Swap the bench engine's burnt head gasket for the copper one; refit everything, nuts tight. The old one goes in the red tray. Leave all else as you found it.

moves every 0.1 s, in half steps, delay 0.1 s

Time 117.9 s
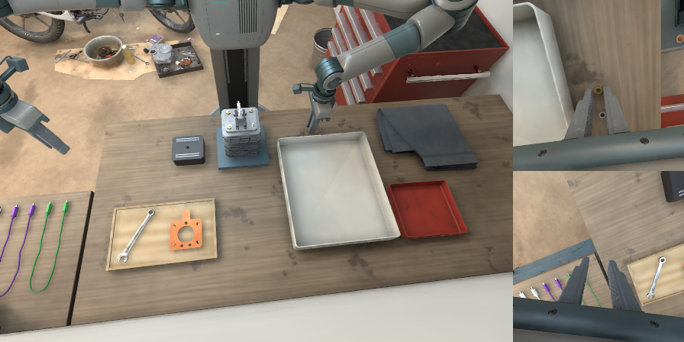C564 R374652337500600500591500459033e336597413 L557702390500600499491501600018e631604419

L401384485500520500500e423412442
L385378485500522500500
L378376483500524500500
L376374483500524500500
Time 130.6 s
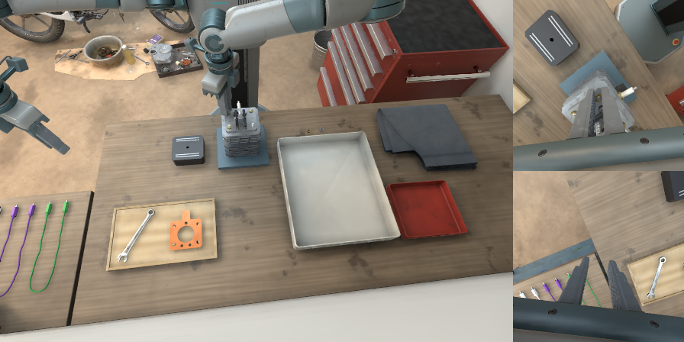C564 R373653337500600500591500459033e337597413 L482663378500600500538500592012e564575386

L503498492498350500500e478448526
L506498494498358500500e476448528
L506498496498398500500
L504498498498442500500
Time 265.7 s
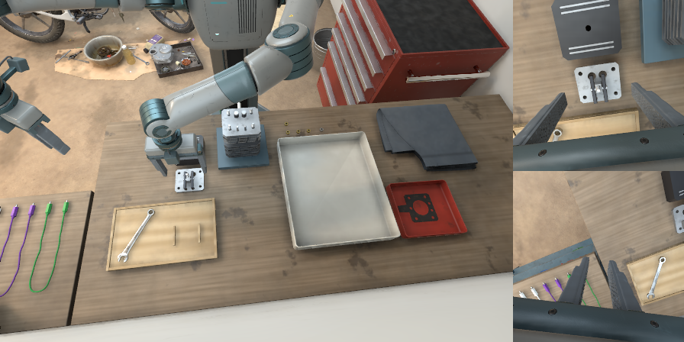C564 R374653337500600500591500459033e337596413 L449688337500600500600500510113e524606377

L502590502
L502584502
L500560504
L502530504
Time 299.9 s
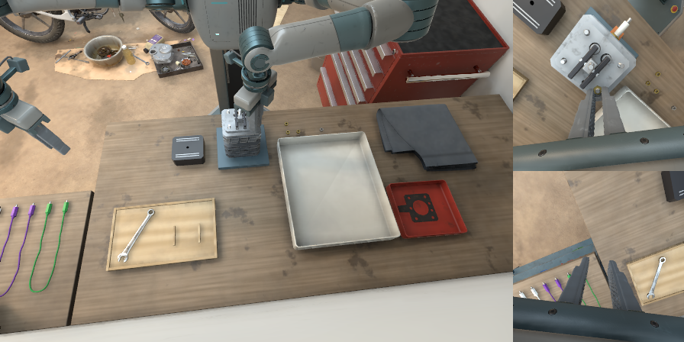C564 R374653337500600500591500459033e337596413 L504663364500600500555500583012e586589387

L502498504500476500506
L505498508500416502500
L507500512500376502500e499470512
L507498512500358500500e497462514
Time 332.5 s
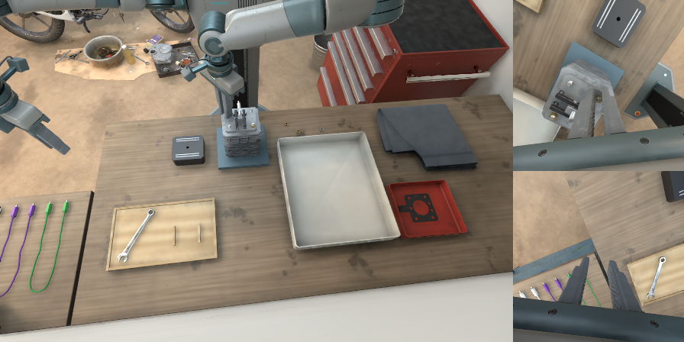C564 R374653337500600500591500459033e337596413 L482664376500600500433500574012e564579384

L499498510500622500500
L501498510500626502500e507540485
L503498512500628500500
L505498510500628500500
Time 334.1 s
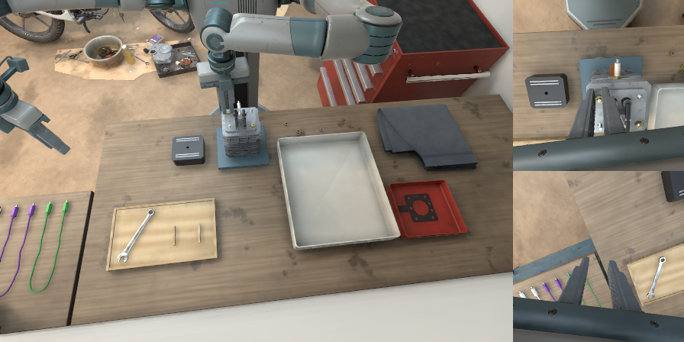C564 R374653337500600500591500459033e337596413 L483664379500600500598500521012e568596379

L502498502500502500506
hold
hold
L500494504
L500486504
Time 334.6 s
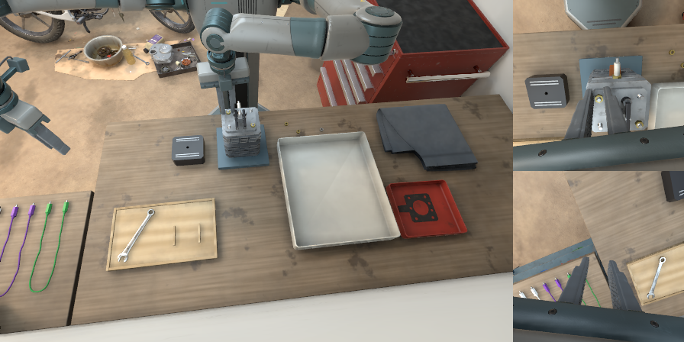C564 R374653337500600500591500459033e337596413 L483664379500600500598500520018e568596379

L502472502
L502460502
L512444503500494500500
L533428508500484500500
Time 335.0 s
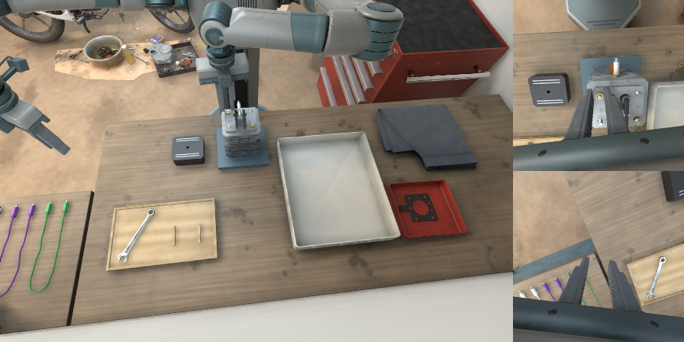C564 R374653337500600500591500459033e337596413 L483659379500600500598500520018e568594379

L567432513500466500500
L608456520500444500500e602462544
L640498525500426500505
L655538528500416500500
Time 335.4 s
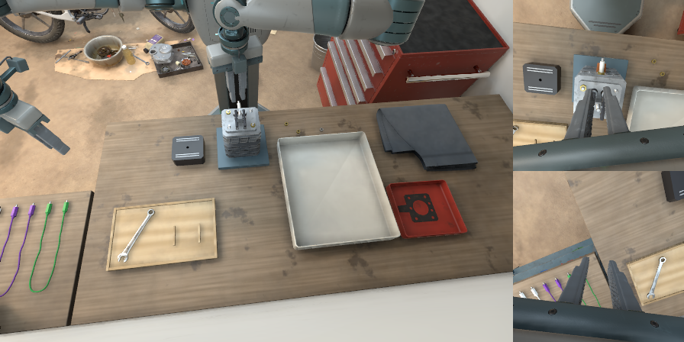C564 R373653337500600500591500459033e337596413 L494650381500600500592500540018e576588384

L650574527500410500500
L636602526500410500500
L624622523502408500500e614566553
L616634523502408498500
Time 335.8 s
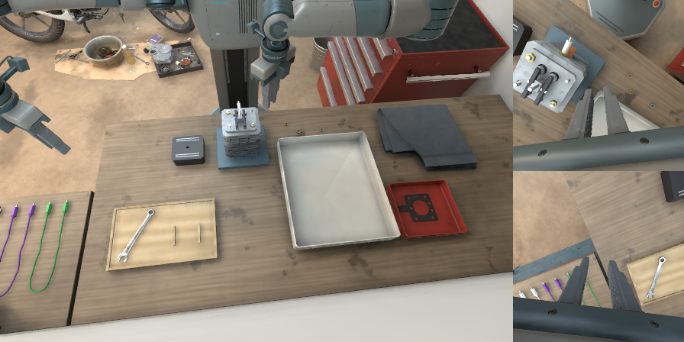C564 R374653337500600500591500459033e337596413 L518662384499600499562501579018e600592393

L612638522502408498500
L610638522500410500500
L600624520500420500500
L580600518500436500500e564564551
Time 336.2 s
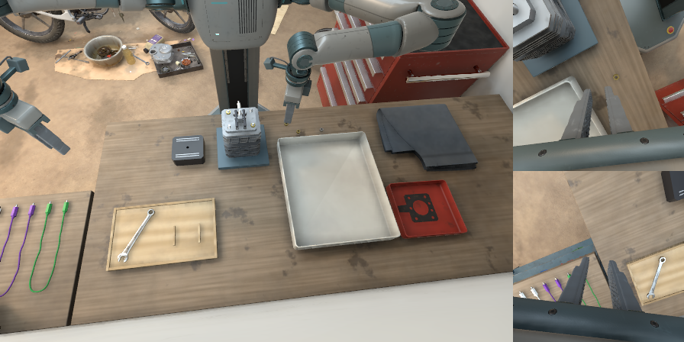C564 R373653337500600500591500459033e337596413 L533682387500600500521500598023e616605402

L553566514500456500500
L529534508
hold
hold
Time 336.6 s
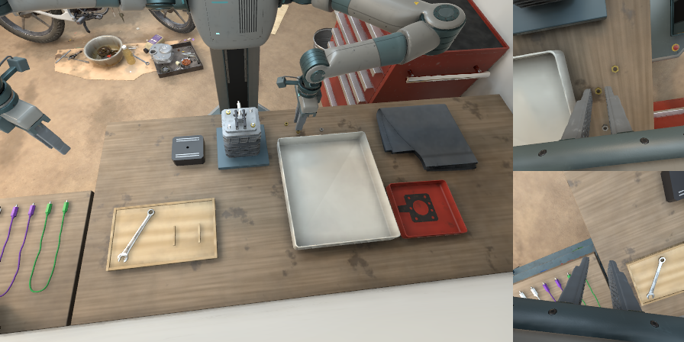C564 R374653337500600500591500459033e337596413 L544696389500600500491500600023e625613409

hold
hold
L500510500
L500524500
L500542500
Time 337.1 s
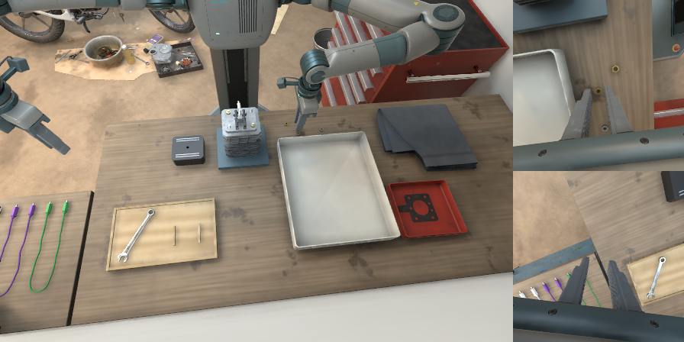C564 R374653337500600500591500459033e337596413 L544697389500600500490500600023e625614410

L502552502
L502546502
L502534502
hold
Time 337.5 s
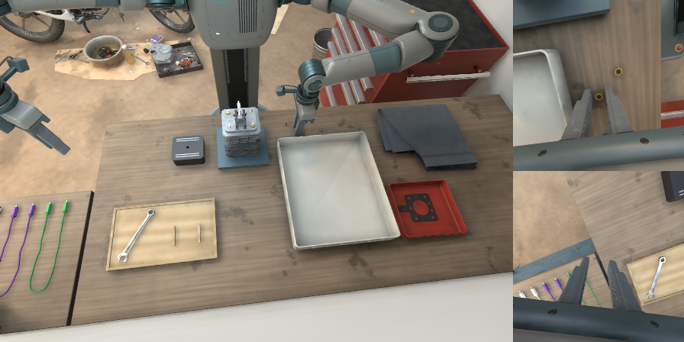C564 R374653337500600500591500459033e337596413 L544704389500600500490500600023e625619409

L500508502
hold
hold
hold
L502498502500500500477
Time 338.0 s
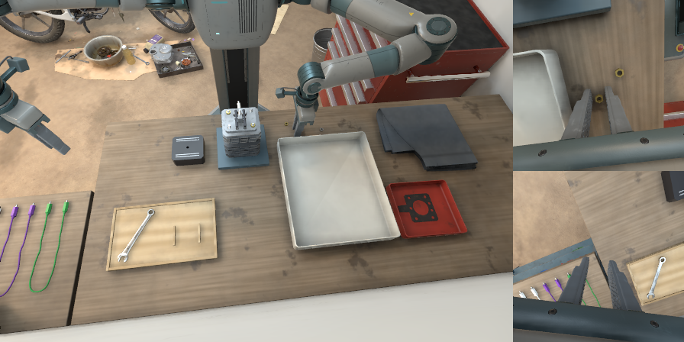C564 R374653337500600500591500459033e337596413 L544706389500600500490500600023e625620409

hold
hold
hold
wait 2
L500482502498498500500
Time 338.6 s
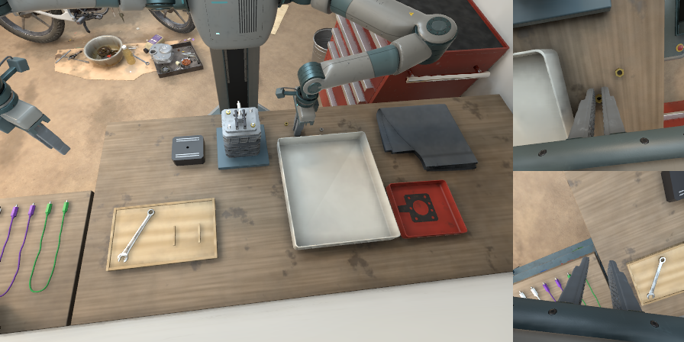C564 R374653337500600500591500459033e337596413 L544706389500600500490500600012e625620409

L498462500498494500500
L490426497500486500500e492452495
L479394492500474500500e483430489
L459374483500462500500e462418473
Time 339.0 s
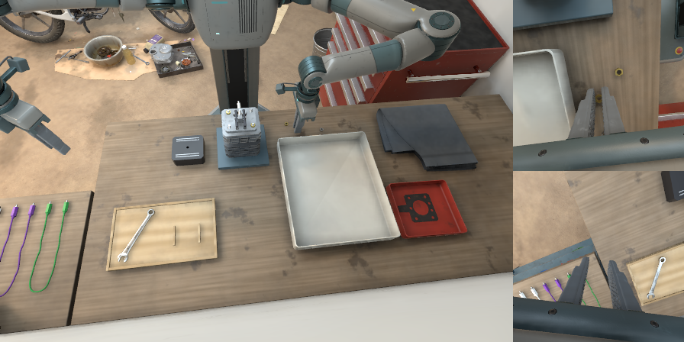C564 R374653337500600500591500459033e337596413 L544701389500600500487500599012e625617409

L438368475500452500500e443410460
L419370466502446500500
L407376461500442500500
L400378457500442500500
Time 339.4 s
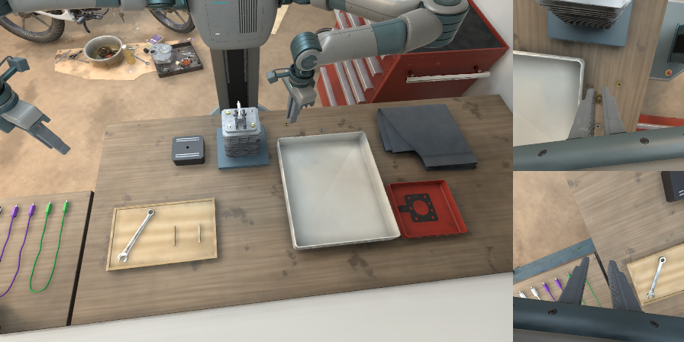C564 R374653337500600500591500459033e337596413 L533678384500600500460500592012e617603403

L397380458500442500500
L394382456500444500500
L392390454500444502500e391416466
L384408451498444502500e381426467
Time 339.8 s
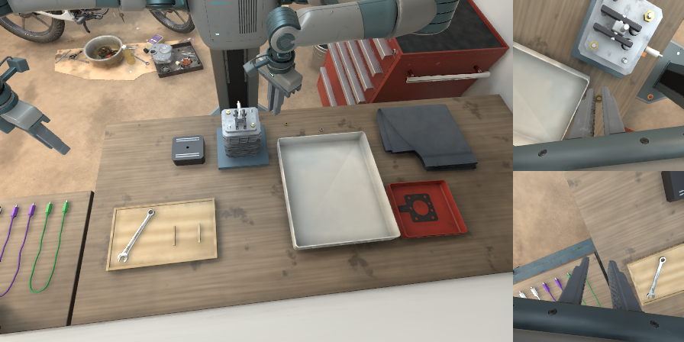C564 R374653337500600500591500459033e337596413 L519661377501600500436500577012e601589395

L378430447498442502500
L372462446498444500500
L373490443498448500500
L396524454498460500500
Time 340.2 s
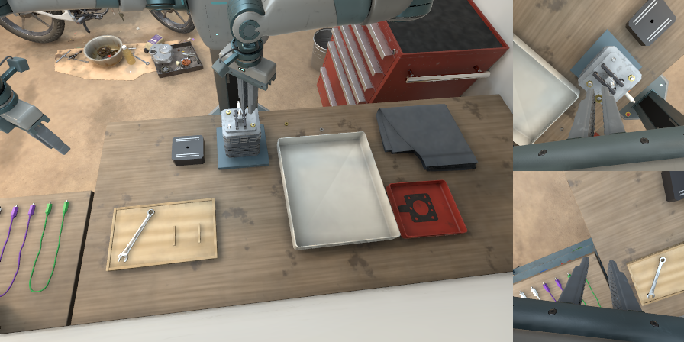C564 R374653337500600500591500459033e337596413 L496648367500600501413500549012e581578390

L427548467498472502500
L463558483498484502500
L485552493
L498534500
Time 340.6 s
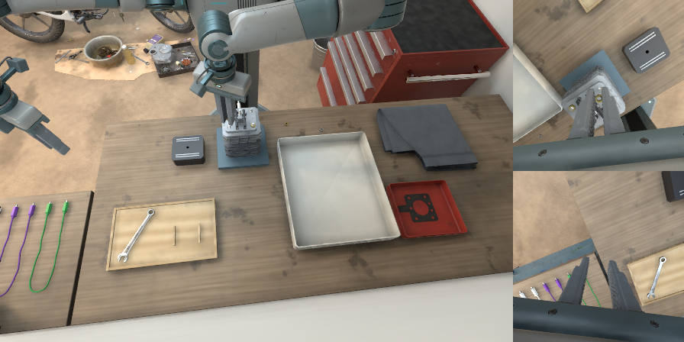C564 R373653337500600500591500459033e337596413 L484655362500600500406500534012e567580384

hold
hold
hold
hold
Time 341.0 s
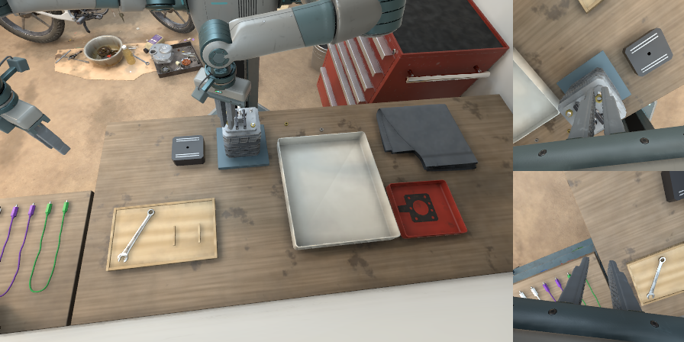C564 R374653337500600500591500459033e337596413 L484659361500600500406500534012e566582383

hold
L504502502
L504506502
L502512502
L502514502
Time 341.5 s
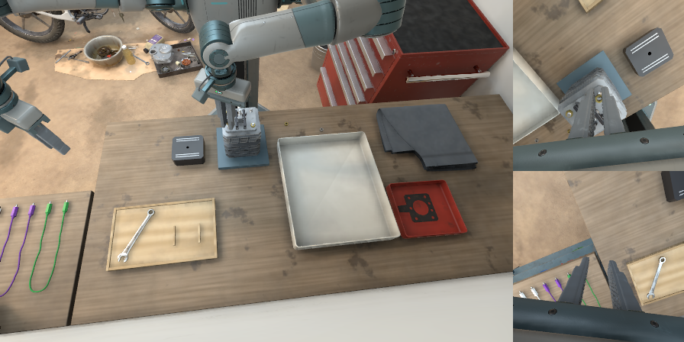C564 R374653337500600500591500459033e337596413 L484659361500600500406500534012e566583383

L502514502
L502510502
hold
hold
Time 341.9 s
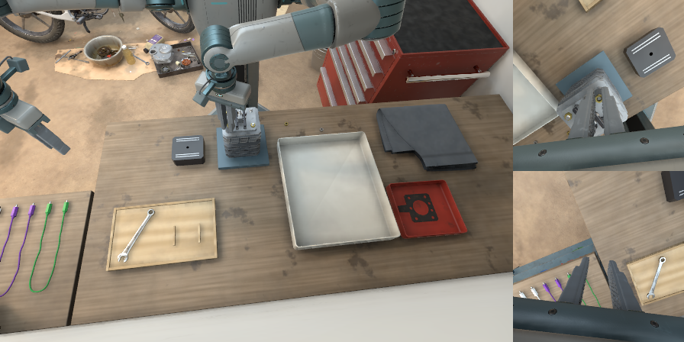C564 R374653337500600500591500459033e337596413 L484662361500600500406500534012e566584383

hold
L502500502
L502502502
L502504502
L502506502
hold
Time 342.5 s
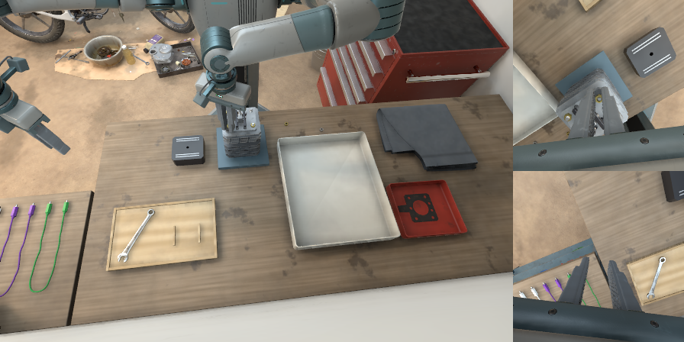C564 R374653337500600500591500459033e337596413 L484662361500600500406500534012e566584382

L502502502500506500500
L500500504498540500500
L498500504498578500500e495518492
L496500506500610500500
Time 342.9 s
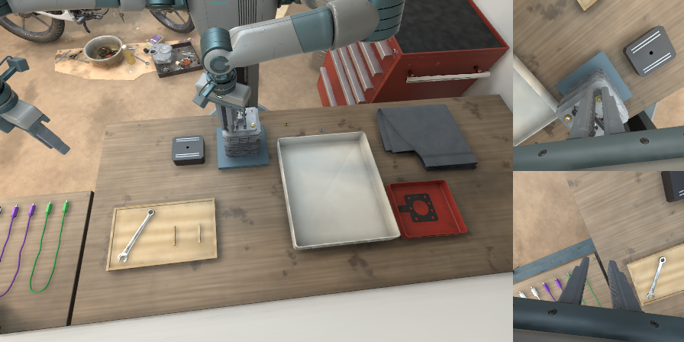C564 R374653337500600500591500459033e337596413 L484663361500600500407500536012e566585382

L497500508500624500500
L499500510500628500500
L499500510500628500500
L501500510500628500500
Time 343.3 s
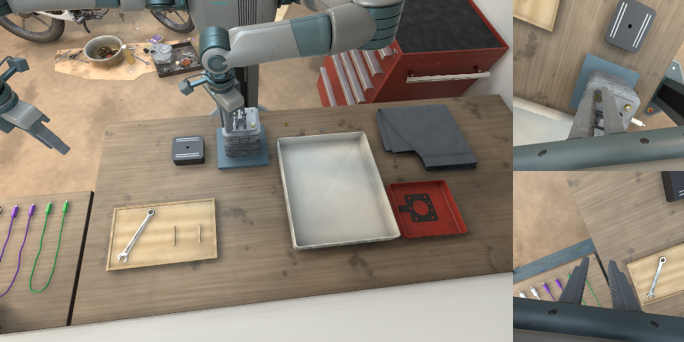C564 R374653337500600500591500459033e337596413 L483663362500600500442500581012e566589381

L503500510500628500500e499526492
L505500512500630500500e501528492
L505500512500628500500e504524494
L507500510500628500500
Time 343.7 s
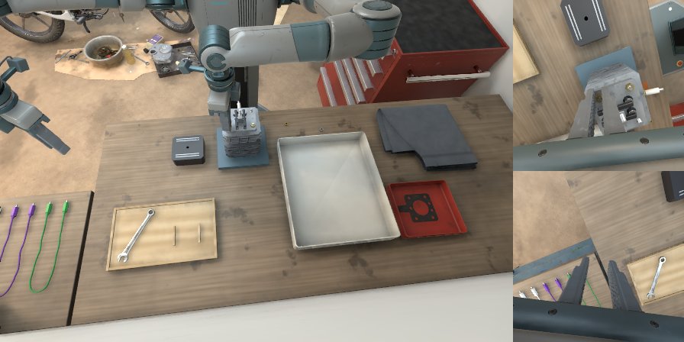C564 R374653337500600500591500459033e337596413 L483663364500600500518500598012e567594379

L509500509500622500500
L507500508500590500500
hold
hold
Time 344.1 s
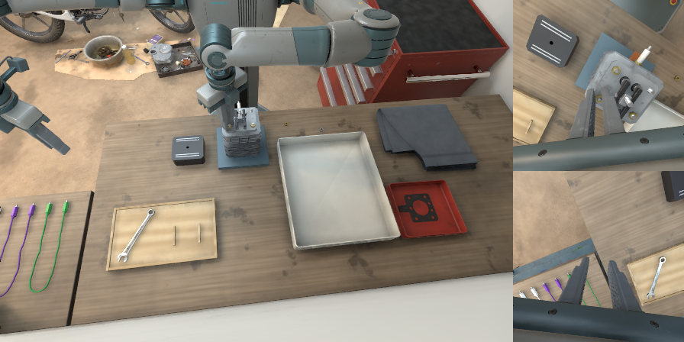C564 R374653337500600500591500459033e337596413 L483663365500600500575500566012e568598378

hold
hold
hold
L502500500500454500510
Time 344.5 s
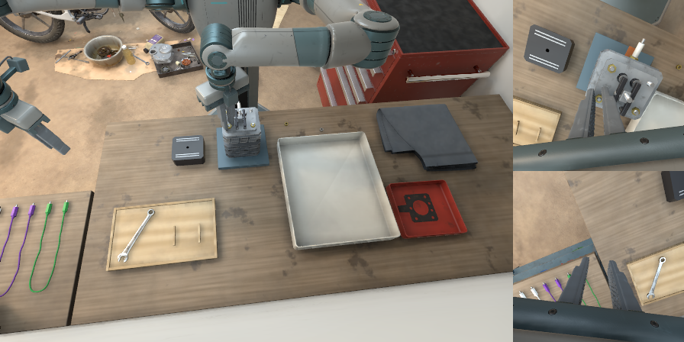C564 R374653337500600500591500459033e337596413 L484663365500600500581500559012e568598378

L500498498500408500506
L498498496500370500500
L498498496500354500500
L500496494498350500500e490466507
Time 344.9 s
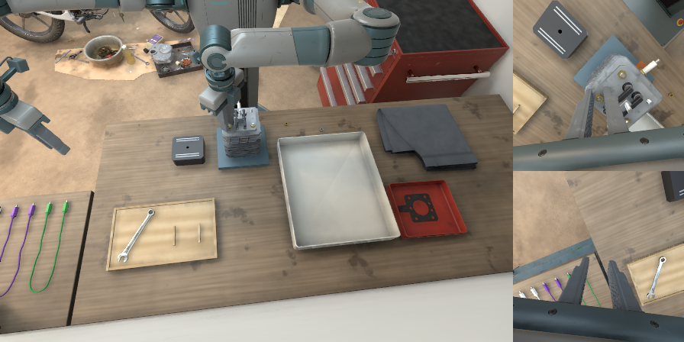C564 R374653337500600500591500459033e337596413 L483663364500600500544500590018e567597379

L501496492498350500500
L503498492500350500500
L505498492500350502500
L508498493500350502500e497464512
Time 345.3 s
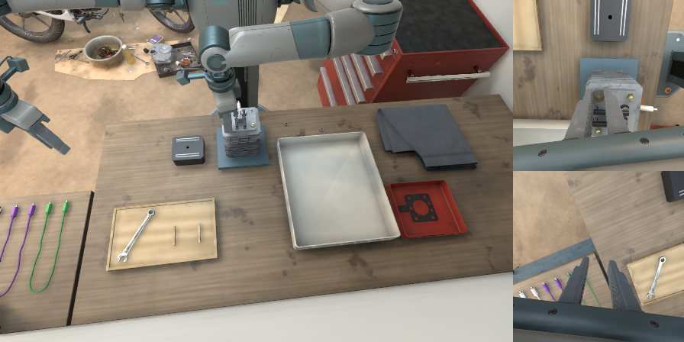C564 R374653337500600500591500459033e337596413 L483663363500600500472500596018e566591380

L508496495498358500500
L506498500498398500500
L504498502500450500482
L500498506500524500500
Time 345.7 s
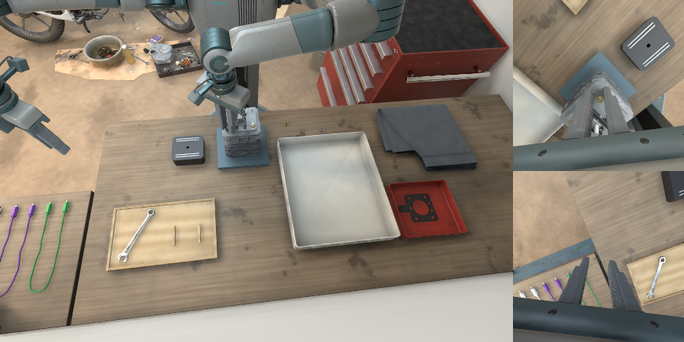C564 R374653337500600500591500459033e337596413 L484663361500600499411500546015e566585382

L501498508500584500500
L499498510500626500500
L499498512500644498500
L501498514500650498500
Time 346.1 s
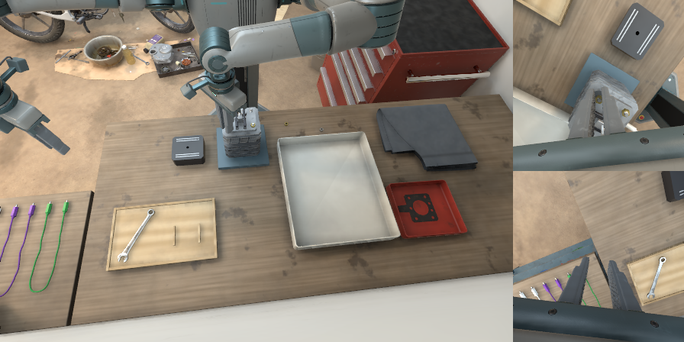C564 R373653337500600500591500459033e337596413 L483663362499600500437500578012e566588381

L503498514500652498500e499536488
L505498514500652498500e501534490
L507498514500652498500e503532492
L511498511500652498500e503534492
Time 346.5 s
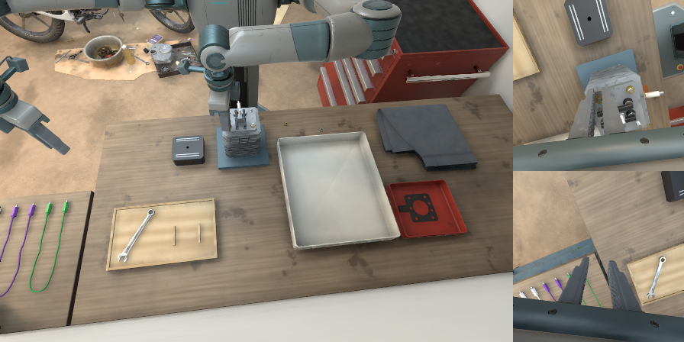C564 R373653337500600500591500459033e337596413 L482663364500600499516501599012e567593379

L511498509500644498500e501534492
L511498507500606498500e502526494
L508498503500554498510e498514496
L504498500500480498506e498498500
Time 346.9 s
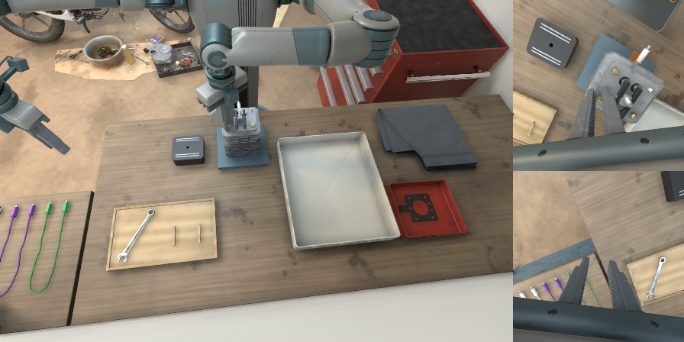C564 R374653337500600500591500459033e337596413 L483663365499600500574501568012e568598378

L500498496500418500500
L500498494500376500500
L498498494500358500500
L500498494500352500500e490468507
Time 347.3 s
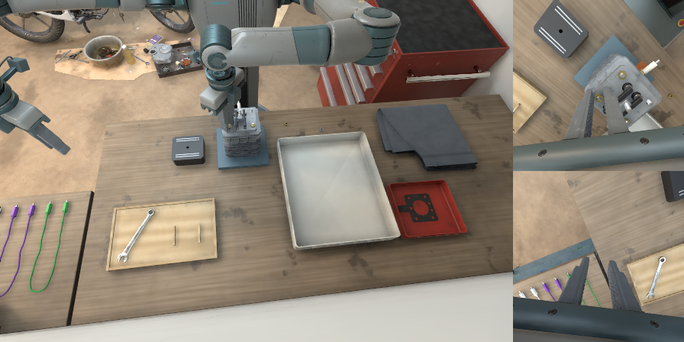C564 R374653337500600500591500459033e337596413 L483663364500600500543500590018e567597379

L502498494500352500500
L504498494500350500500
L505498492500350500500
L508498493500350500500
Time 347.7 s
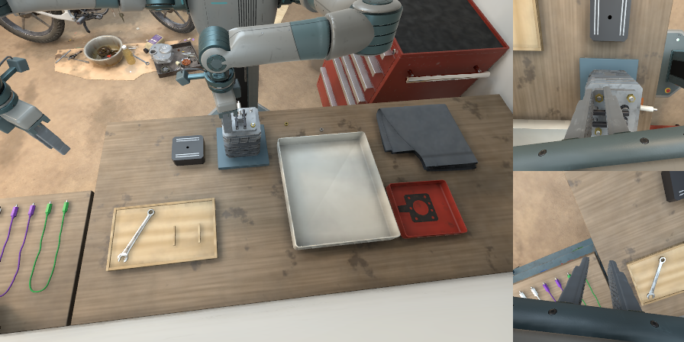C564 R374653337500600500591500459033e337596413 L483663363500600500473500596018e566591380

L508498495498358500500e497464512
L508498499498398500500
L504498502498450500482
L500498504500524500500
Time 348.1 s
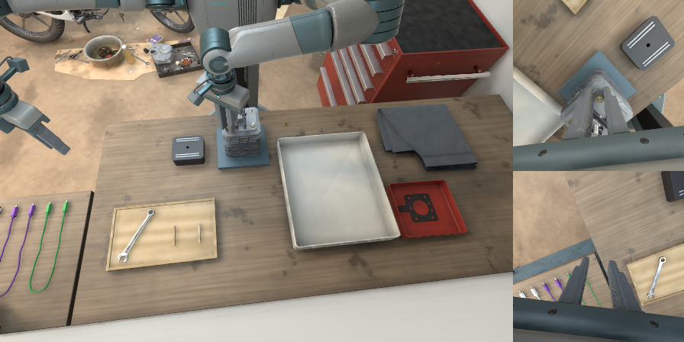C564 R374653337500600500591500459033e337596413 L484663361500600500413500549018e566586382

L498498506500584500500
L497498508500626500500
L499498510500642500500
L499498512500648500500e501536488
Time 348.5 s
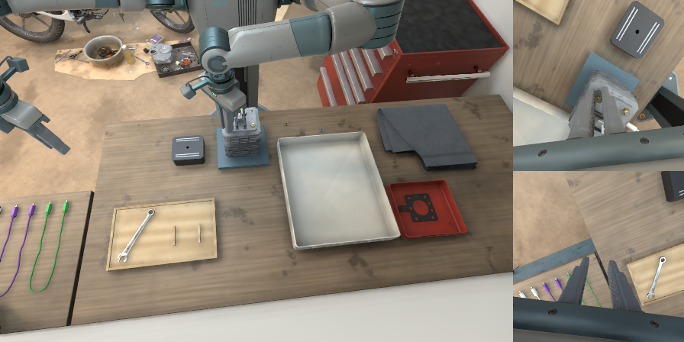C564 R374653337500600500591500459033e337596413 L483663362500600500431500572012e566588381

L501498512500648500500e501534490
L503498512500650500500e501534490
L505498512500650500500e501536490
L507498512500650500500e503534492
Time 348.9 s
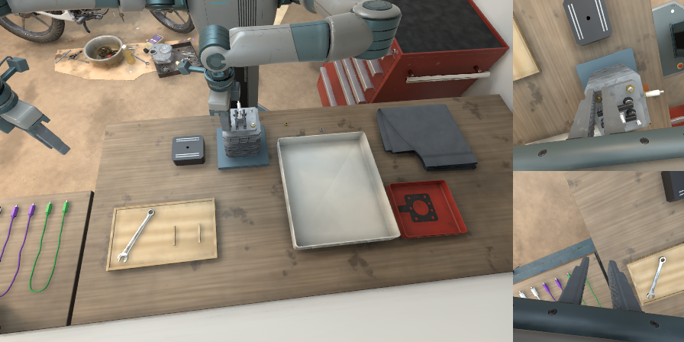C564 R374653337500600500591500459033e337596413 L483663363500600499506501600012e567593379

L509498509500642500500
L509498507500602498500
L506498506500558498500
hold
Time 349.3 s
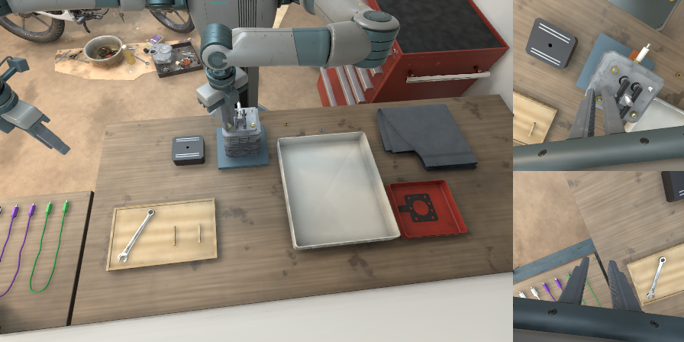C564 R374653337500600500591500459033e337596413 L483663365500600500575500567012e568598378

hold
hold
hold
L500498500500452500510
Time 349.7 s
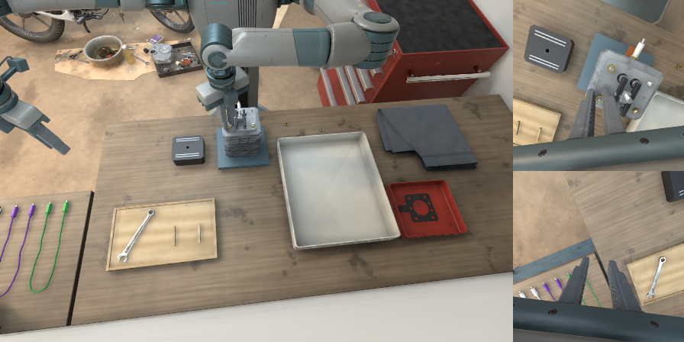C564 R374653337500600500591500459033e337596413 L484663365500600500581500559012e568599378

L498498498500406500506
L498498496500368500500
L498498496500356500500e490472505
L500498494500352500500
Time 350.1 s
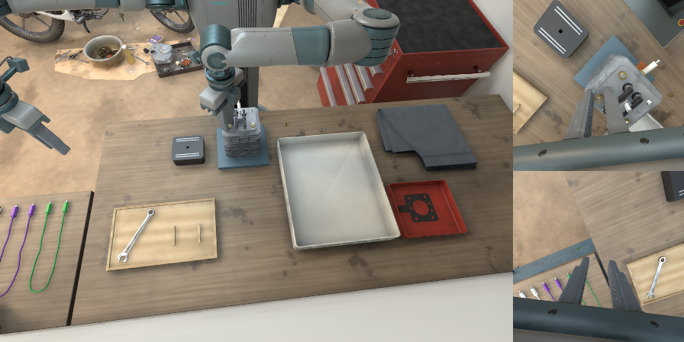C564 R374653337500600500591500459033e337596413 L483663364500600500544500590018e567597379

L501498492500350500500
L503498492500350500500e495468508
L506498494500350502500e495464510
L506498496498350502500
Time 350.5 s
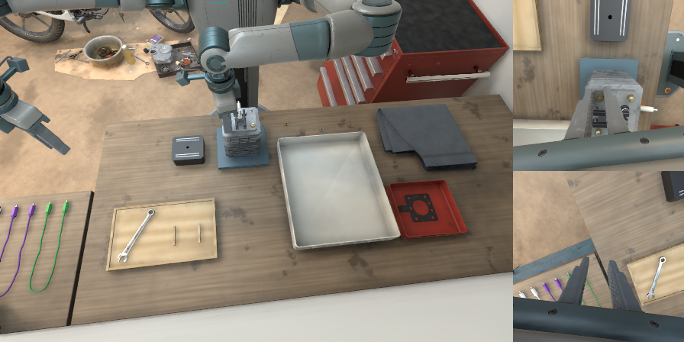C564 R374653337500600500591500459033e337596413 L483663362500600500463500593018e566592380

L508496497498358500500
L508498497500396500500
L504498500500450500482
L500500504500524500500
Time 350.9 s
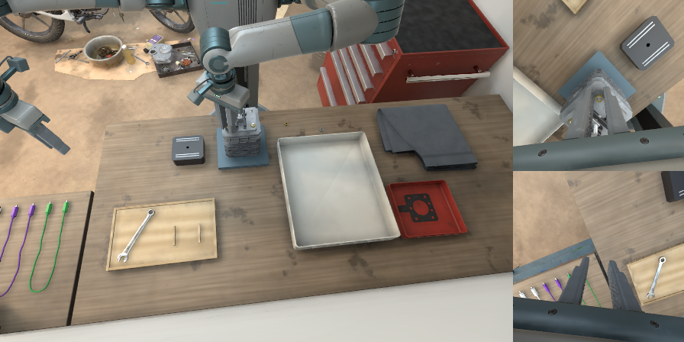C564 R374653337500600500591500459033e337596413 L484663362500600500413500549018e566586382

L496498506500586500500
L497498508500626500500
L497498510500642500500
L499498512500648500500e503534490
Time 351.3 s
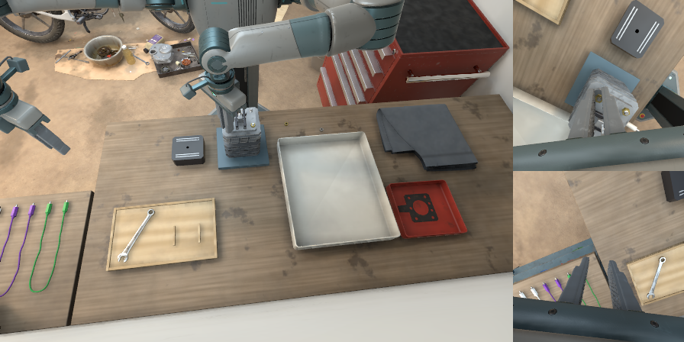C564 R374653337500600500591500459033e337596413 L483663362500600500439500579012e566588381

L499498512500648500500
L501498512500650500500
L503498512500650500500
L505498512500650500500
